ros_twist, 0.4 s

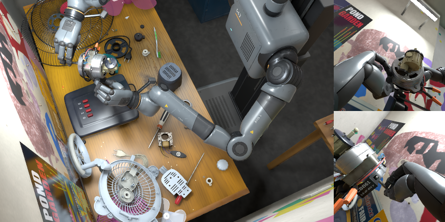R 766 -61 400, 36 37 -86, 46 73 50, 2, tips 16 37 123, 24 56 124, 6 55 124, -14 43 56. L 698 24 371, 60 -78 16, -53 -54 -66, 0, tips 18 -35 107, 24 -53 109, 6 -44 66, -13 -40 58. Base. Camera 675 587 1384, -16 -35 -93, -94 33 4

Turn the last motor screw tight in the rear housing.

right_twist: {linear: {x: 0.000, y: 0.000, z: 0.000}, angular: {x: 0.00, y: 0.00, z: 0.00}}
right_gripper: {position: 0.000}
right_thumb: {thumb_x: 0.000, thumb_y: 0.000, thumb_z: 0.000}
right_index: {index_x: 0.000, index_y: 0.000, index_z: 0.000}
right_middle: {middle_x: 0.000, middle_y: 0.000, middle_z: 0.000}
right_ring: {ring_x: 0.000, ring_y: 0.000, ring_z: 0.000}
left_twist: {linear: {x: -0.004, y: 0.000, z: -0.003}, angular: {x: -0.85, y: 0.35, z: -0.08}}
left_gripper: {position: 0.008}
left_thumb: {thumb_x: 0.000, thumb_y: 0.015, thumb_z: 0.001}
left_index: {index_x: 0.003, index_y: -0.018, index_z: 0.000}
left_middle: {middle_x: 0.000, middle_y: 0.000, middle_z: 0.012}
left_ring: {ring_x: 0.000, ring_y: 0.000, ring_z: 0.010}
cmd_vel: {linear: {x: 0.000, y: 0.000}, angular: {z: 0.000}}
